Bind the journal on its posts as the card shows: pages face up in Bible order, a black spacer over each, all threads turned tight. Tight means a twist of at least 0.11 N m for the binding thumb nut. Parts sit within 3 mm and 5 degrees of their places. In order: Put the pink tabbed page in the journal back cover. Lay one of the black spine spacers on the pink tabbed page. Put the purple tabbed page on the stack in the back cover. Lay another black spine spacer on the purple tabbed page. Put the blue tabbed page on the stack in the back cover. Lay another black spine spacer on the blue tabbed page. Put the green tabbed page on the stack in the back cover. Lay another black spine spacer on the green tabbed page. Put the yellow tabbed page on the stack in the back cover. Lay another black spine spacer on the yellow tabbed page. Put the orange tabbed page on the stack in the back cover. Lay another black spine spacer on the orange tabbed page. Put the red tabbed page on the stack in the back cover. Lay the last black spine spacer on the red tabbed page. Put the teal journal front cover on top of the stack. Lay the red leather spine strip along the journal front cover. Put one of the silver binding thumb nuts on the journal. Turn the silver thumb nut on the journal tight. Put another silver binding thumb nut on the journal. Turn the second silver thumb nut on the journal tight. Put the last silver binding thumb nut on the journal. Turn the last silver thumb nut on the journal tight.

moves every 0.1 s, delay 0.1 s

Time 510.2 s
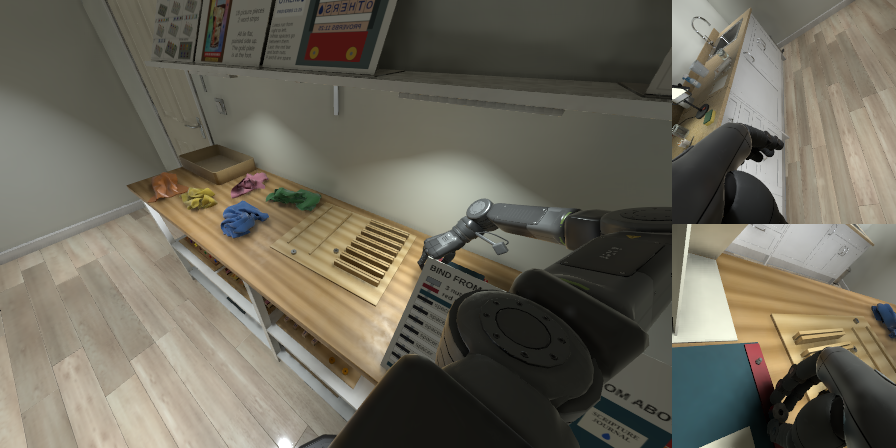C538 R576640366500600499400500497013t514533624i524560626m506562625r490540562l479540556e610555307 L381570216500600500596500471096t515512623i521394624m504394625r487393622l472396602e397554137 E457539

R499499499501550500500t502513496r500501497l500500498
R499499500501538500500t502509497i499495498m500495498r500500498
R499499500501523500500t501503499i499498499m500498499r500500501l500501500
R499499500500508500500t500499500i500501500m500501500l500500501
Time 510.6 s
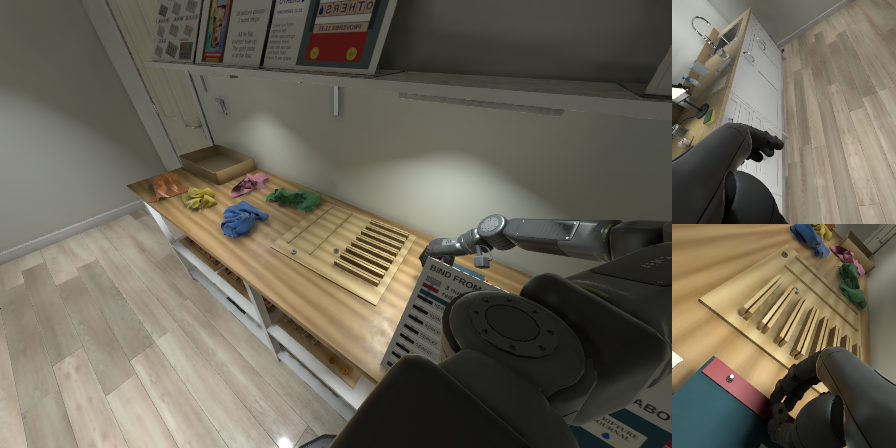C538 R576640366500600500418500557013t514533624i524560625m506562625r490541559l479540554e615548295 L381570216500600500596500471096t515512623i521394624m504394625r487393622l472396602e397554138 E457539

R499499500500490500500t500498500i500501500
R499499501500475500500t500498500i500502500m500502500
R499500501500464500500t500497500i500502500m500502500
R499500501500460500500t500495500i500505500m500505500r500500501l501500501
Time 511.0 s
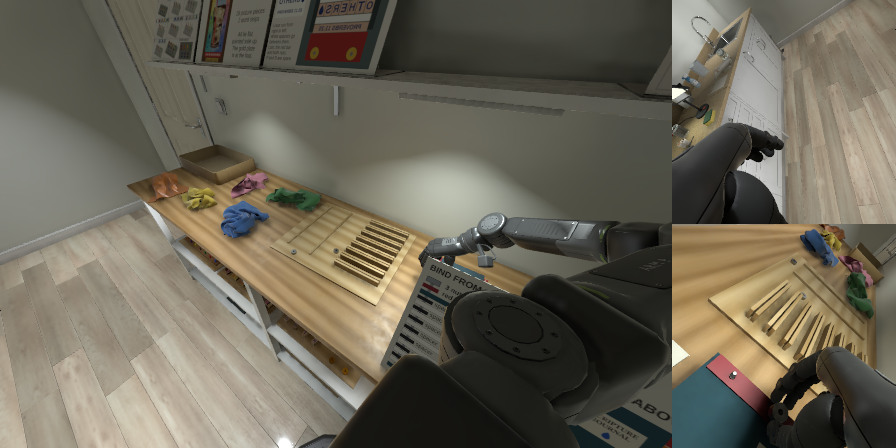C538 R576639366500600500409500541017t514531624i524562625m506564626r490540561l478540555e615550295 L381570216500600500596500471096t515512623i521394624m504394625r487393622l472396602e397554137 E457539

R499499501500459500500t501496500r500500502l501500502
R499499501499459500500m500502500r500501503l500500503
R499499501499460499500r500501503
R499499501500460499500t500504500i500496500m500496500r500500503l500499503
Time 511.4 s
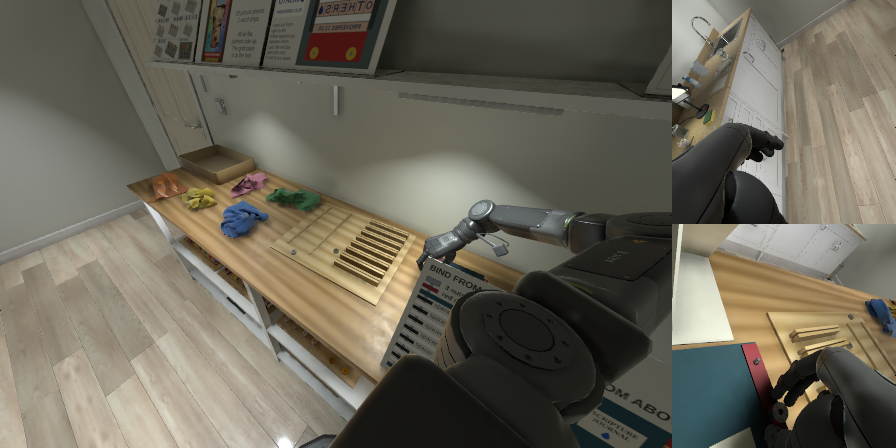C538 R576640366499600500401499485026t515527624i524567626m506568626r490541563l478540557e611556305 L381570216500600500596500471096t515512623i521394624m504394625r487393622l472396602e396554137 E457539

R499499501500463500500t500505500i500494500m500494500
R498499501499468500500
R499500500499480499500t500504500i500494500m500494500
Rt500504500m500499499
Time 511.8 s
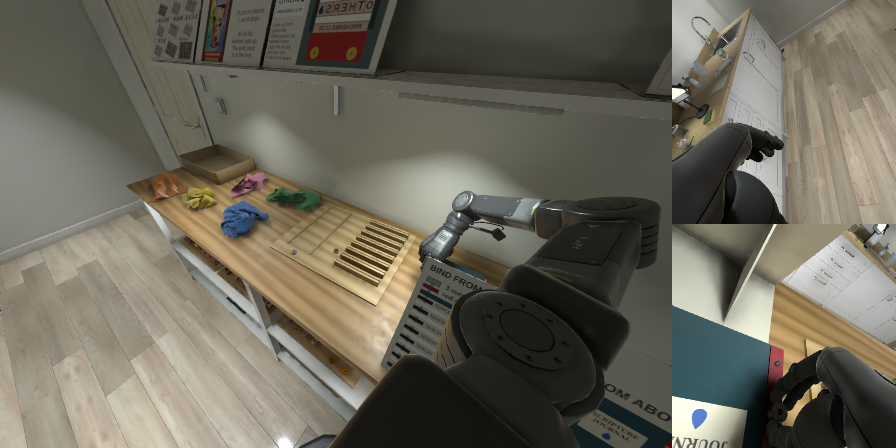C538 R576639366499600500420499440016t515531624i524562626m506563626r490540566l478539560e605557317 L381570216500600500596500471096t515512623i521394624m504394625r487393622l472396602e397554137 E457539

Rt500503499i499497499m500498499
R499499500500500500500t501508498i499496498m500496498r500500498l501501498
Rt501510497i498495498m500494498r500500497
Rt501508497i499496498m500496498l501501497
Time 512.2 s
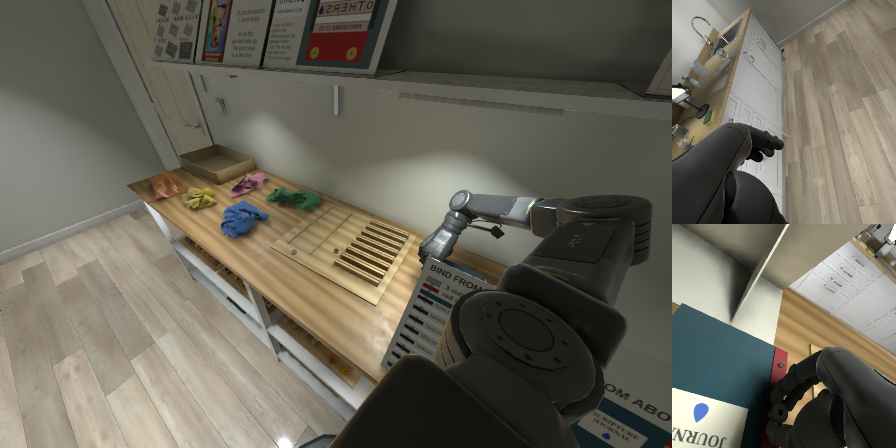C538 R576639366500600500422500438014t515532624i524560626m506562625r490540565l479539559e604557318 L381570216500600500596500471096t515512623i521394624m504394625r487393622l472396602e397554137 E457539

Ri499495498m500495498r500500497l501500497
R499499500500501500500t501508498r500500497
R499499500500509500500i499495499l500500498
R499499500500520500500t500508498r500500497l500500498
R499499500500534499500
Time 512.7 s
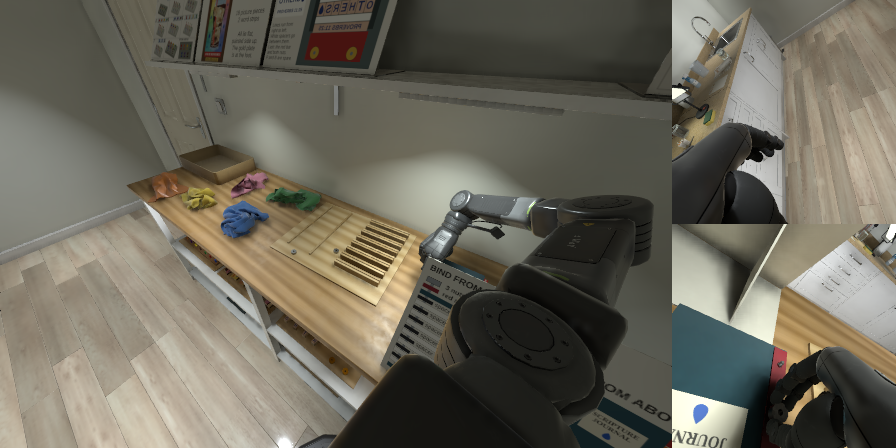C538 R576640366500600500419499441014t515532624i524560625m506562625r490540561l479540555e604557318 L381570216500600500596500471096t515512623i521394624m504394625r487393622l472396602e397554137 E457539

R499499499500548499500r500501497l500501498
R499499499501557500500
R499499500501560500500t502510497m500494498l500501498
R499499500501554500500t503511497i499495498m500493498r499501499
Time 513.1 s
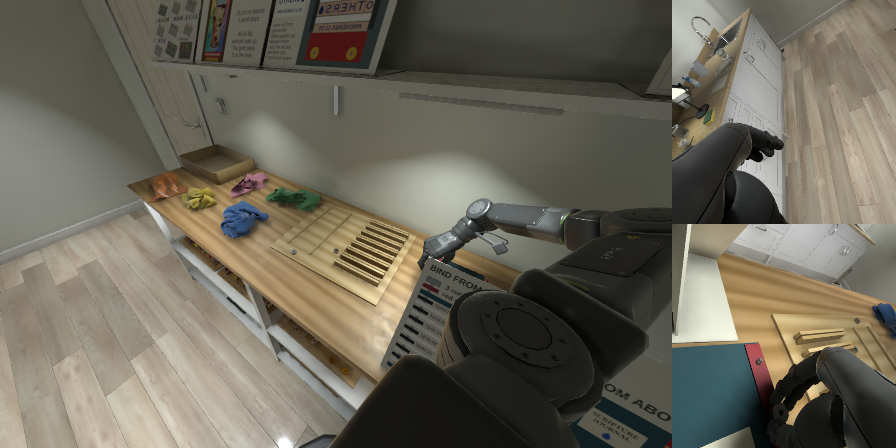C538 R576640366500600499400500498013t514533624i524560625m506562625r490541558l479540553e611555305 L381570216500600500596500471096t515512623i521394624m504394625r487393622l472396602e397554137 E457539

R499499500500545501500t503512496i499494498m499492497r499501499l500501499
R499499500501531501500t501506498i500497499m499496498
R499499500501516500500t499500500i500500501m500500499r501499501l500500501
R499499500500498500500t499499500i500501500m501501500r501499501
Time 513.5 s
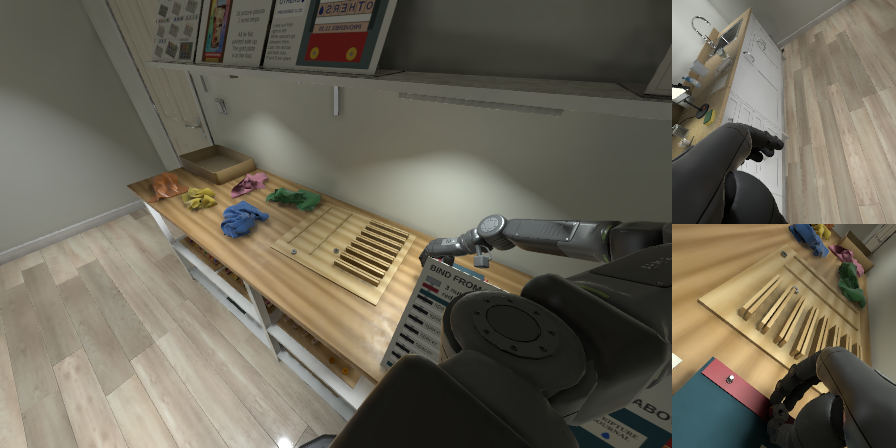C538 R576640366499600500418500557013t514533624i524560625m506562625r490542557l478541551e615548294 L381570216500600500596500471096t515512623i521394624m504394625r487393622l472396602e396554138 E457539

R499499500500481500500t500498500i499502500m500502500
R500500501500468500500t500498500i500502499m500502500
R500500501500462500500t500497500i500503500m500503500
R499499501500460499500t500497500i500503500m500503500
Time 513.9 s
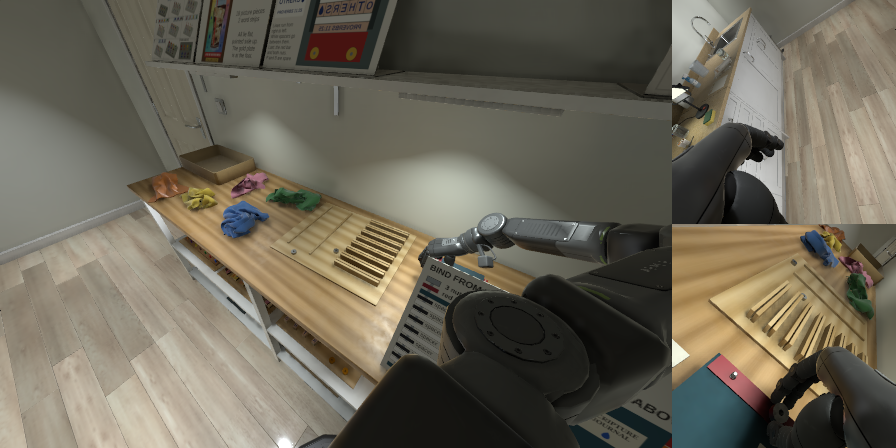C538 R576640366499600500409499540018t514531624i523562626m506564625r491541558l478541552e615552296 L381570216500600500596500471096t515512623i521394624m504394625r487393622l472396602e397554138 E457539

R499499502500459499500t500498500
R499499501499459500500t501499500i500503500r499500503l500500502
R499499501499459500500r499499504l500500503
R498499501500461500500t501504501i500494500m500495500r499499508l501498507
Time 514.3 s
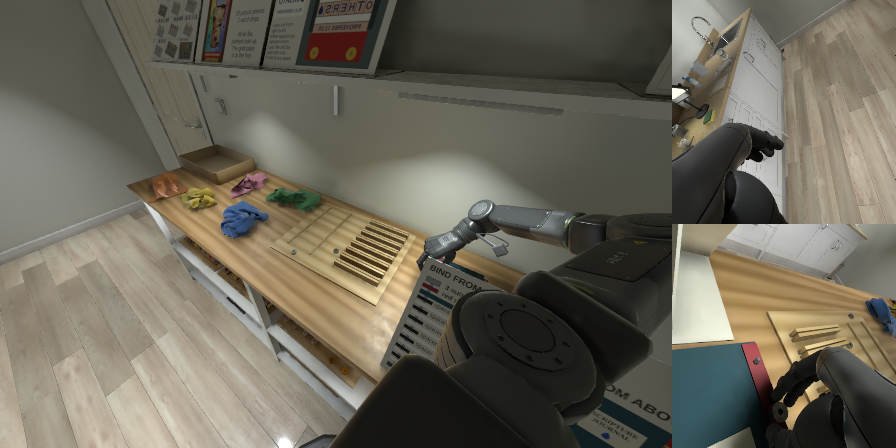C538 R576640366500600500401500485023t514528624i524565626m506567625r491541558l478541553e610557307 L381570216500600500596500471096t515512623i521394624m504394625r487393622l472396602e396554137 E457539

R498499501500464499500i500494500
R499500500500474499500i500494500m500495500r500500504
Rt500503500i500498500m500497500
R499499500499505500500t501505498i499496499m500498499r500500499
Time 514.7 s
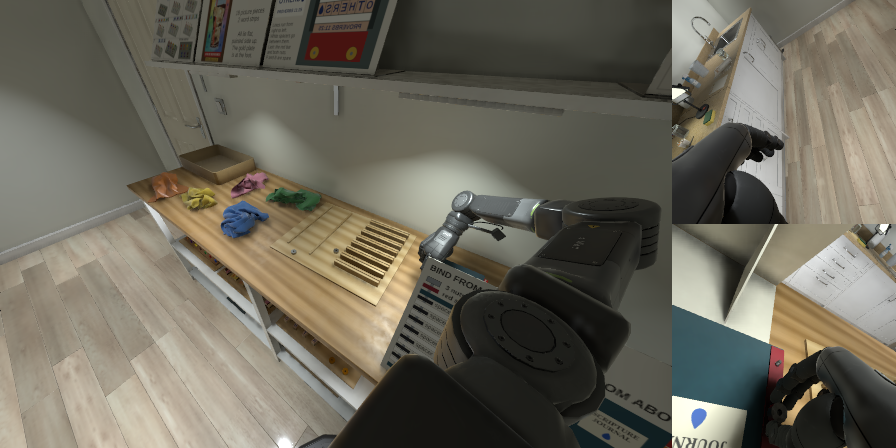C538 R576640366500600500420500440016t515531625i524562626m506563626r490540566l479539559e604557317 L381570216500600500596500471096t515512623i521394624m504394625r487393622l472396602e397554137 E457539

R499499500499520500500t501509497i499495498m500497498r500500497l500500497
R499499499500535500500l501500497
R499499499500548499500t501510497i499494498m500496498r500500497
R499499499500557500500t502511497i499494498m500495498r500500497l501501497
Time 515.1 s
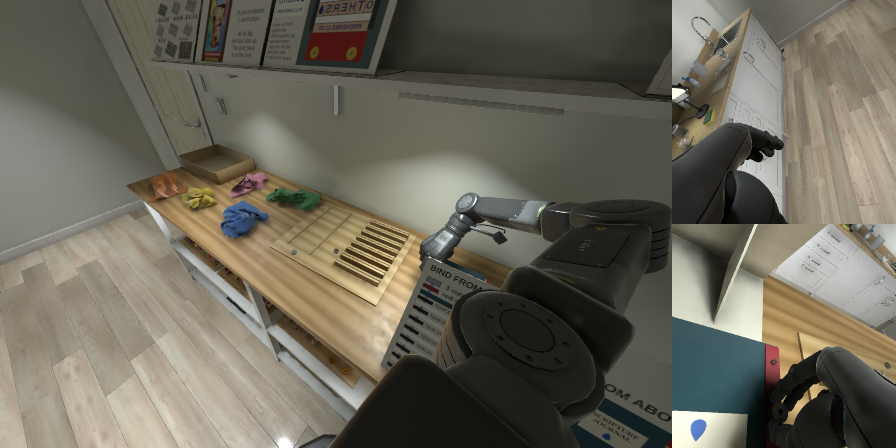C538 R576640366500600500408500460013t514533624i524560625m506562625r490540564l479539557e607557313 L381570216500600500596500471096t515512623i521394624m504394625r487393622l472396602e397554137 E457539

R499499499500560500500t502511497i499493498m500494498
R498498499501555500500t503512497r500500497l500500498
R498498500501545500500i499493498r500501497l500500498
R498498500501530500500t502506498i499496499m500497499r500500499l500500499
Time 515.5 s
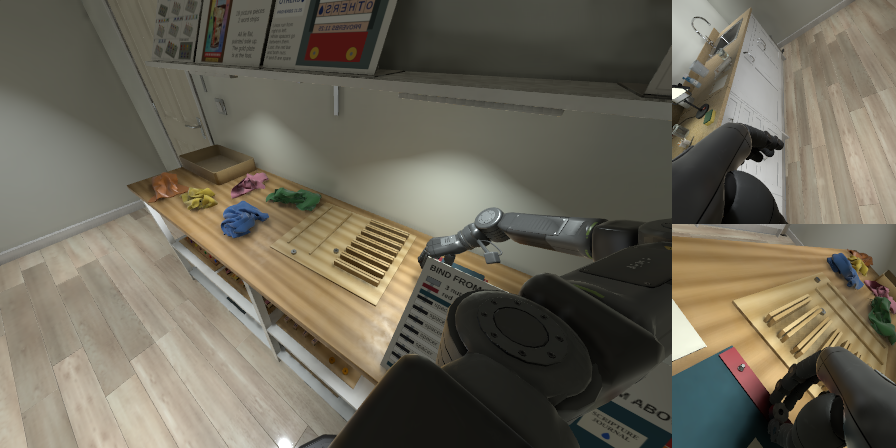C538 R576640366500600499407500536013t514533624i524560625m507562625r490540561l479540555e614552297 L381570216500600500596500471096t515512623i521394624m504394625r487393622l472396602e396554137 E457539

R498499500500516500500t500500499i499500500m500500499r500500501l500500501
R499499500500499500500t500499500i500501500m500501500
R499499500500481500500t500499500i500502500m500502500
R499499500500468500500t500498500i500502500m500502500r500500501
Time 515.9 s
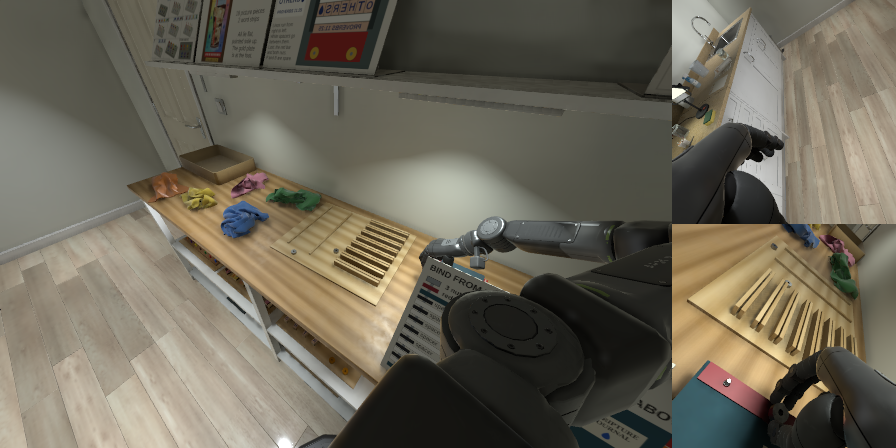C538 R576640366500600500419500558015t513532624i524561626m507563625r490540560l479540555e615548294 L381570216500600500596500471096t515512623i521394624m504394625r487393622l472396602e397554137 E457539

R499499501500462500500t500497500i500503500m500503500
R500499501500460500500t500497500i500503500m500503500
R499499502500459500500i500504500
R499499501500459500500t501498500m500501500r500500502l500500502
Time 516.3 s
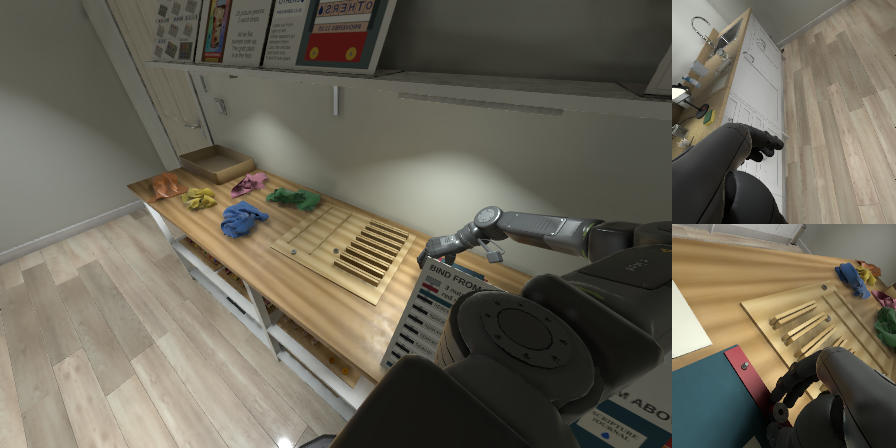C538 R576639366500600500400500506022t513529624i524565626m507567625r490540561l479540555e612556304 L381570216500600500596500471096t515512623i521394624m504394625r487393622l472396602e396554137 E457539

R499500501499459500500r500501503l500500503
R499499501499461499500t501505500i500494499m500495500r500500505l500500504
R498499501500464499500t501504500r500500503
R499499500500474499500t501504500i500494500m500495500
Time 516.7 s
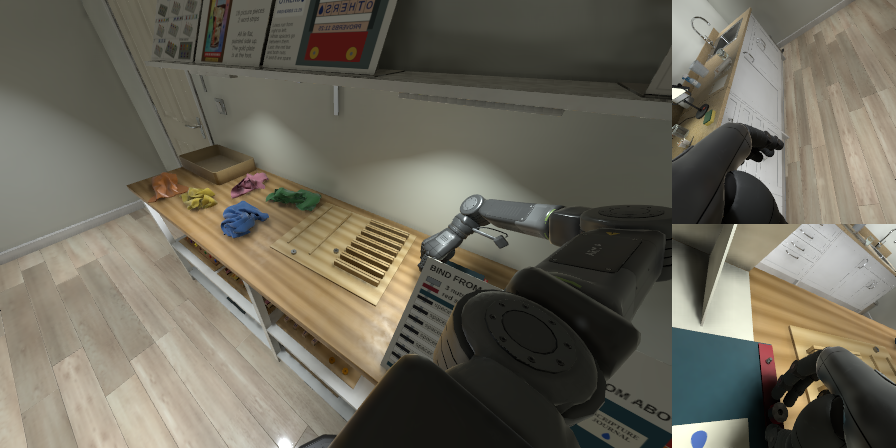C538 R576640366499600500409499458023t514528624i524566626m507566625r490540564l478539558e607557313 L381570216500600500596500471096t515512623i521394624m504394625r487393622l472396602e397554137 E457539

Rt500501500i500496500m500495500
R499499500499505500500t500502500i499500500m499499500
R499500500500520500500t500507498i499498499m499498499r500501498l501500498
R499500500500535500500t501513496i499496498m499496497r500500497
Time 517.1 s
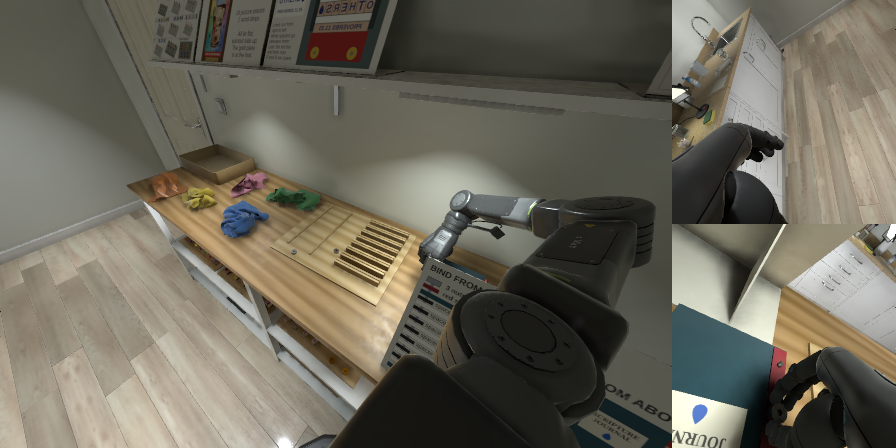C538 R576639366500600500419500441016t515531624i524561626m507562626r490540566l478539559e604557317 L381570216500600500596500471096t515512623i521394624m504394625r487393622l472396602e397554137 E457539

R499500499500548500500m500495497l501500497
R499499499500556500500i499495499m500493498r500500497
R498499499500560500500i499495499r500500497l500500498
R498498499500555500500m500493498r500500497l500500498
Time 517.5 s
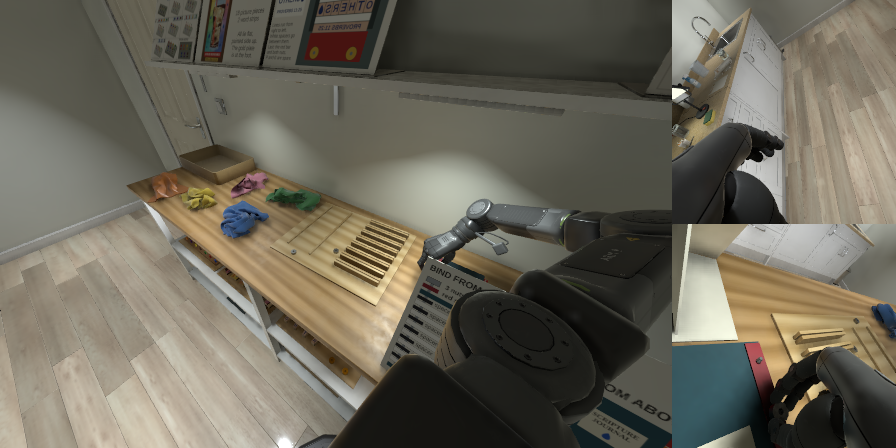C538 R576640366500600499400500497012t514534623i524560625m506562625r490540563l479539557e611555305 L381570216500600500596500471096t515512623i521394624m504394625r487393622l472396602e397554137 E457539

R498498499501545500500r500500497l500500498
R498499500501530500500t501505499i499498499m500497499r500500499l500500499
R498499500501516500500t501500500i499500500m500499500r500500502l500500501
R499499500500498500500t500499500i500501500m500501500r500500502
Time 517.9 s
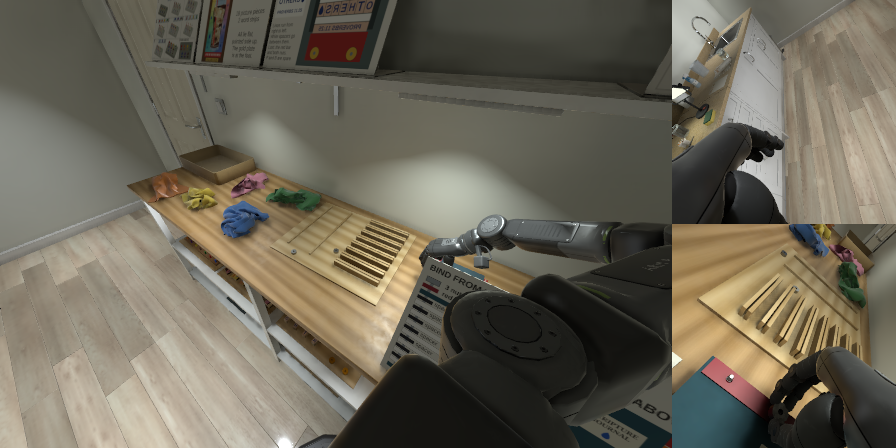C538 R576640366500600500418500557013t513533624i524560625m506562625r490540560l479540554e615548294 L381570216500600500596500471096t515512623i521394624m504394625r487393622l472396602e396554138 E457539

R499499500500481500500t500499500i500502500m500502500
R499500501500469500500t500498500i500502500m500502500
R499500501500462500500t500497500i500503500m500502500
R500499501500460500500m500503500
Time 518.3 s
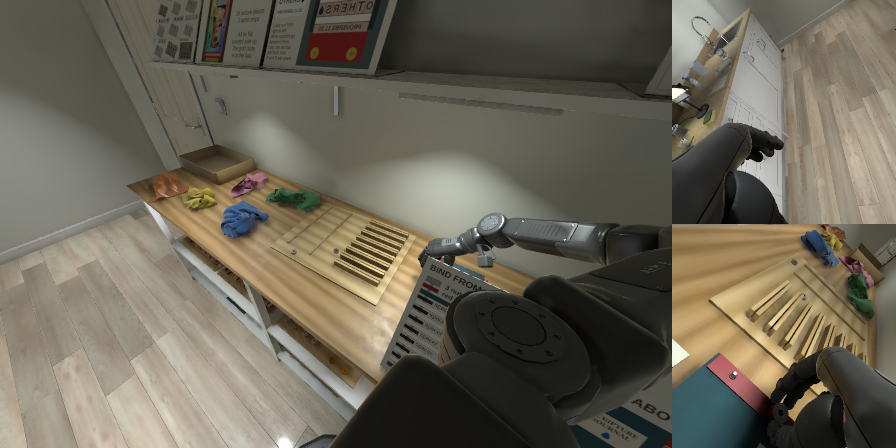C538 R576640366500600500409500540017t514531624i524562625m506564626r491540561l479540556e615552295 L381570216500600500596500471096t515512623i521394624m504394625r487393622l472396602e396554138 E457539

R499499501500459500500i500503500r500500501l500500501
R499499501499459499500t501499500i500503500r500500502l500500502
R498499501499459499500t501498500r500500503l501499502
R499499501500461500500t501504500i500496500m500494499r499500504l500499503
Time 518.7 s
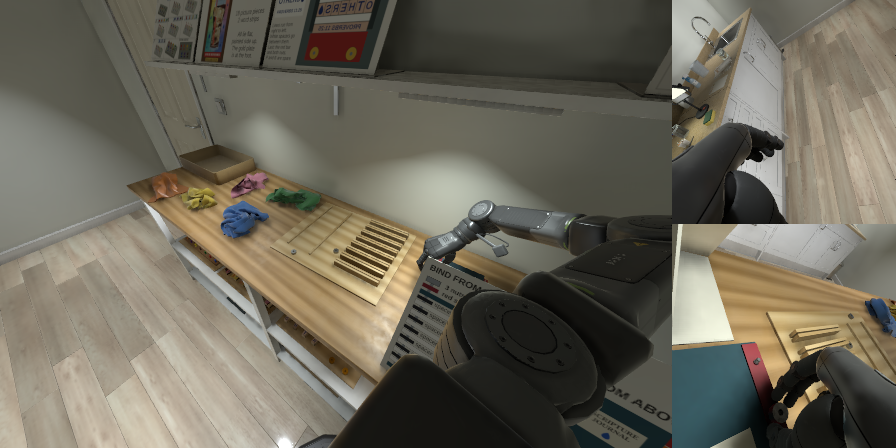C538 R576640366500600500401500485022t514529624i524565625m506567626r491540562l478540556e610557307 L381570216500600500596500471096t515512623i521394624m504394625r487393622l472396602e396554137 E457539

R499499501500464500500
R499499501500473499500t501504501m500494500
Rt500500501i500495500m500498500
R499499500499496500500t501503499i500498499m500499499r500501499
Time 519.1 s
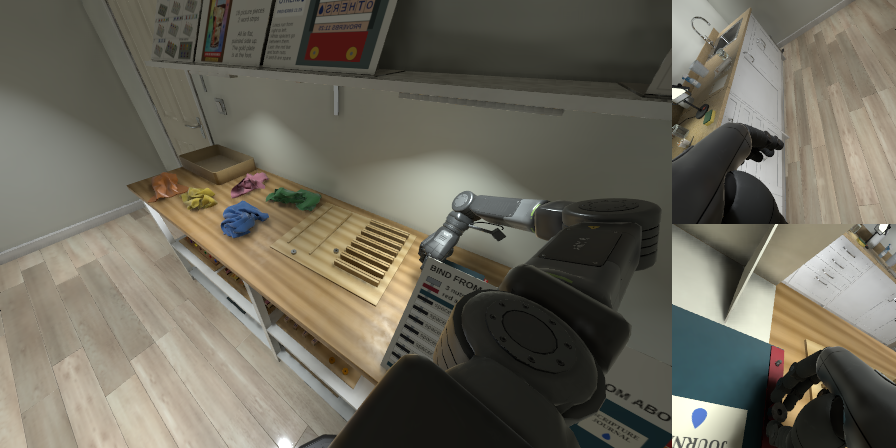C538 R576640366500600500420500440016t515531624i524562625m506562625r490540566l478539559e604558317 L381570216500600500596500471096t515512623i521394624m504394625r487393622l472396602e397554137 E457539

Rt501508497i499496499m500497498r500500497l501501498
Rt501510496i499496498l501501497
R499500500500501499500t501507498i499497499r500500497
Rt501507498i499495499m500496499r500500497l501501497
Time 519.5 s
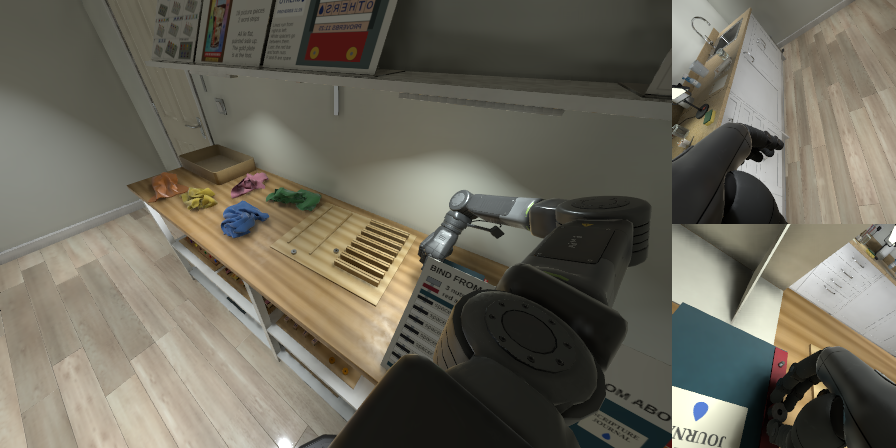C538 R576640366499600500422499437014t515533624i524562625m506561625r490540564l479539558e603558318 L381570216500600500596500471096t515512623i521394624m504394625r487393622l472396602e397554137 E457539

R499499500500504500500r500500497
R499499500500514500500t501508498r500500497l500500498
R499499500500527500500r500501497l500500498
R499499499500542500500t502509498l500500498
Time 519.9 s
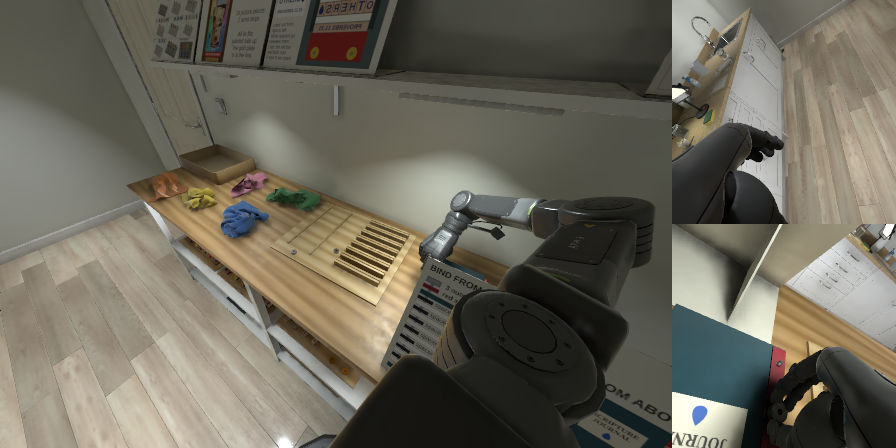C538 R576640366500600499417500444014t514532624i524561625m506561625r490540561l479540555e605558317 L381570216500600500596500471096t515512623i521394624m504394625r487393622l472396602e397554137 E457539

R499499499500553500500i499495498m500495498r500501497l500501498
R499499499501559500500t502511497l500501498
R499500499501559500500i499494498r500501498
R498499499500550500500t502511497l500501499
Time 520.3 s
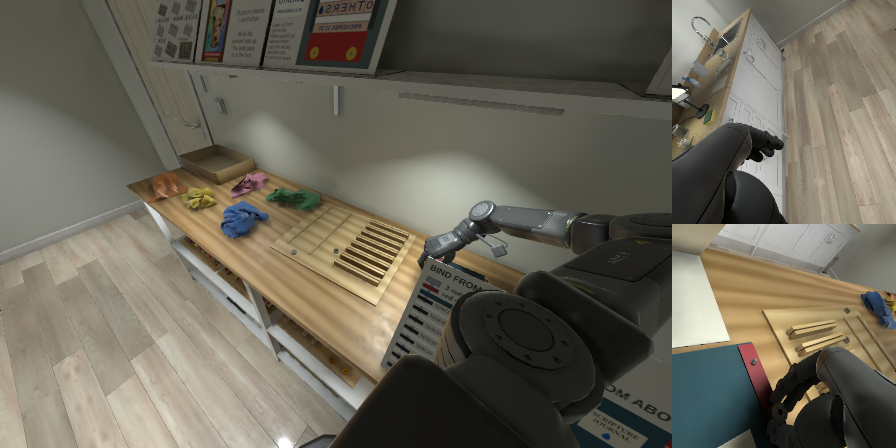C538 R576640366500600499400500507013t514533624i524561625m506561625r490541557l478541552e612555302 L381570216500600500596500471096t515512623i521394624m504394625r487393622l472396602e397554137 E457539

R498499500500538500500t502508498i499496499m500496499
R498499500500523500500t501503499i500499499m500498499
R499499500501508500500t500499500i500501500m500501500r500499501l500499501
R499499500500490500500t500499500i500501500m500501500
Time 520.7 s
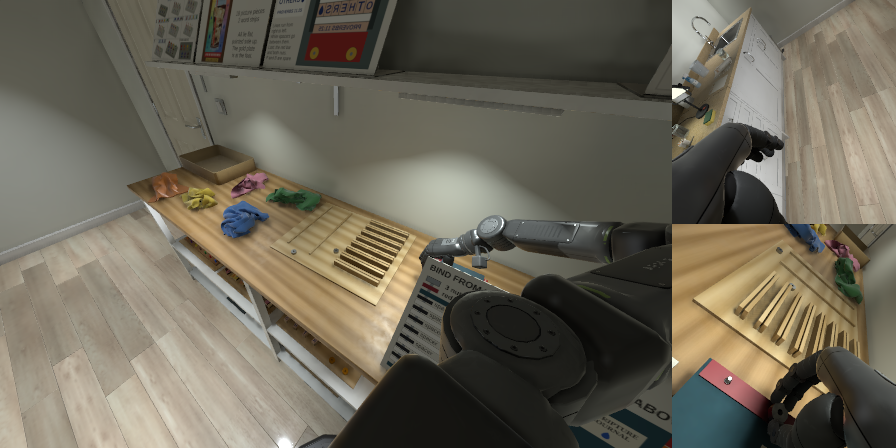C538 R576640366500600499419500558014t514532624i524561625m506561625r490542556l478542551e615548294 L381570216500600500596500471096t515512623i521394624m504394625r487393622l472396602e396554138 E457539

R499500500500474500500t500498500i500502500m500502500
R499500501500465500500t500497500i500502500m500502500
R499500501500461500500i500503500m500503500
R499499501500459500500
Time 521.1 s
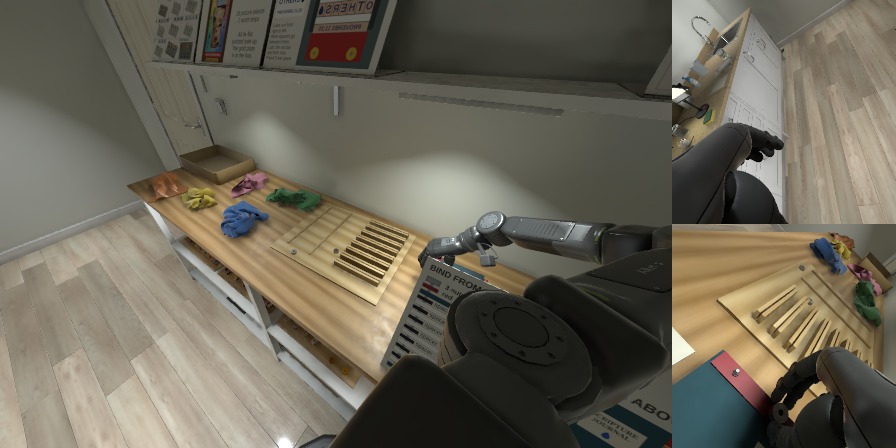C538 R576640366500600500406500534019t513530624i524563625m506564625r490541557l478541552e615553296 L381570216500600500596500471096t515512623i521394624m504394625r487393622l472396602e396554138 E457539

R499499501500459500500t501499500m500502500r500500501l501500501
R499499501499459500500t501499500i500501500r500500504l501499504
R499499501499459499500t501502500i500498500m500497500r500500508l501498507
R499499501500463499500t501504500i500495500m500495500r500500507
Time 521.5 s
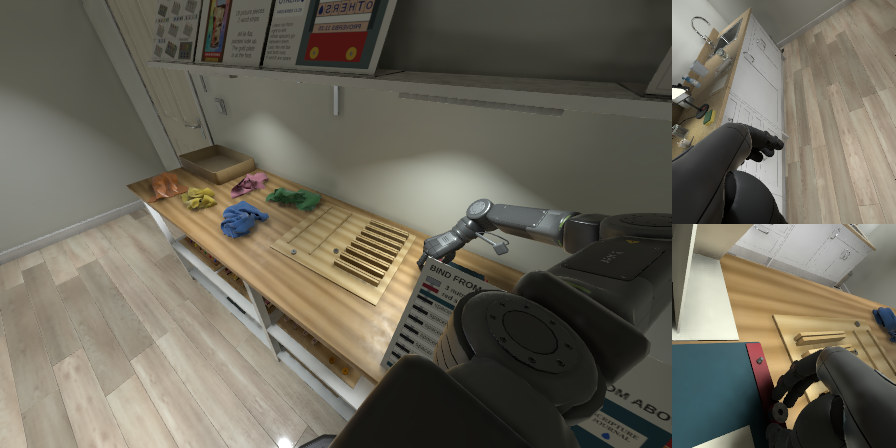C538 R576640366499600500403499478023t514528624i524566625m506566625r490540559l478540553e609557308 L381570216500600500596500471096t515512623i521394624m504394625r487393622l472396602e396554137 E457539

R499499500500468499500m500495500
R499499500500481500500t501503501i500495500m500495500
R499499500499495500500t500503501i500496500m500500499
R500500500500513500500t500503499i499499499m500498499
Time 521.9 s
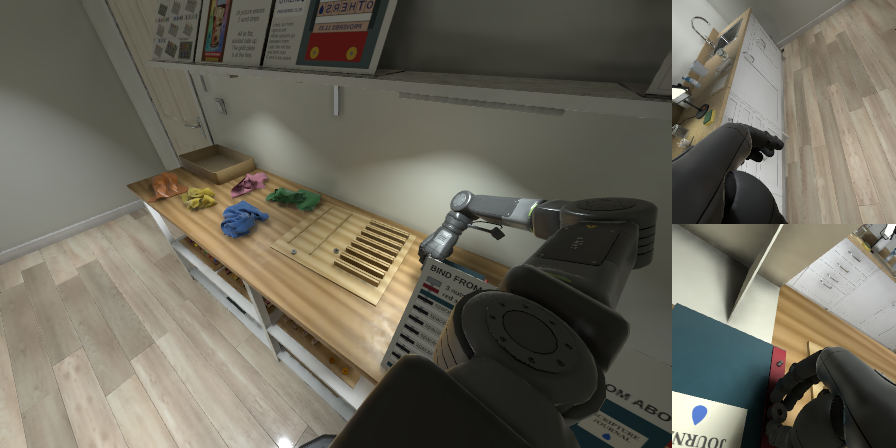C538 R576640366500600500421500439016t515531624i524561625m506562626r490540566l479539559e604558317 L381570216500600500596500471096t515512623i521394624m504394625r487393622l472396602e397554137 E457539

R499500500500527499500t500508497i499497499m500496498r500500498l500501498
R499499499500542499500t501509496i499496498m500494498r500500497l501500497
R499499499500553500500t501510497m499493498l501501497
R499499499500559500500t502510497r500500497l501501497
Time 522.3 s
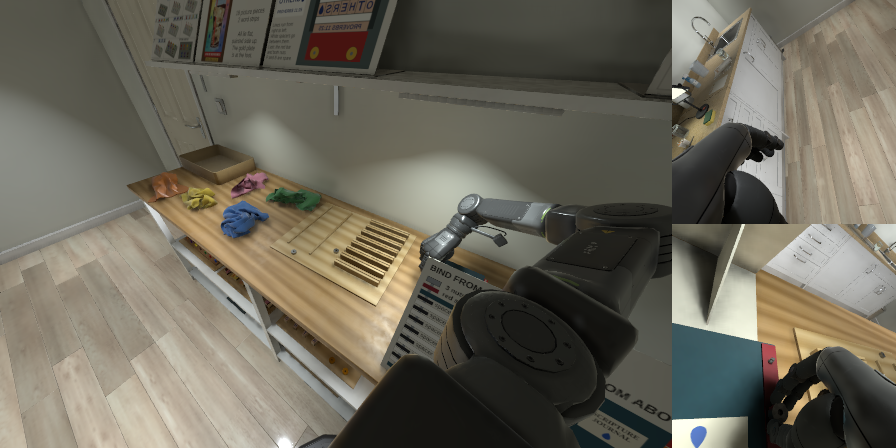C538 R576640366501600500405500468013t514533624i524560625m507562625r490540564l479539558e608557311 L381570216500600500596500471096t515512623i521394624m504394625r487393622l472396602e397554137 E457539

R499499500500559500500i499496499r500500497
R498498500501550500500m500494497l500500498
R498498500501538501500t502507498i499497499m500496498
R498499500501523501500t500502499i500499499m500499499r500500501l500500501
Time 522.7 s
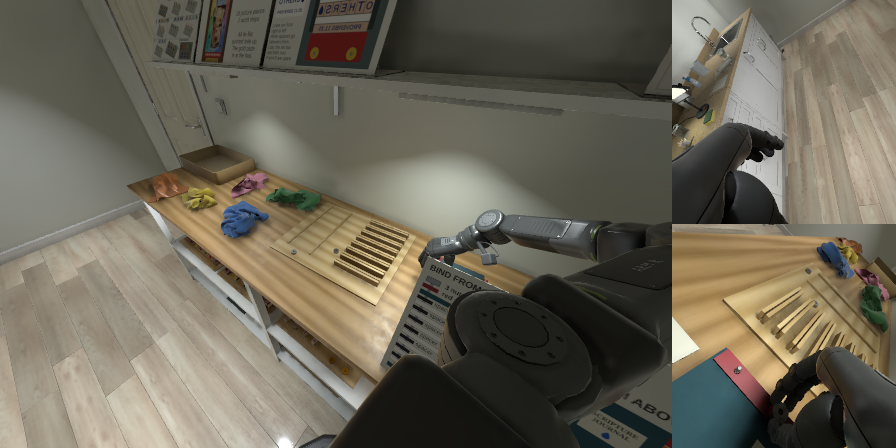C538 R576640366500600499410501543012t514533624i524560625m506561625r490540561l479540555e615552296 L381570216500600500596500471096t515512623i521394624m504394625r487393622l472396602e396554138 E457539

R499499500500508500500t500499500i500501500m500501500
R499499500500490500500t500499500i500501500m500501500
R499499501500474500500t500498500i500502500m500502500
R499499501500465500500t500497500i500502500m500502500
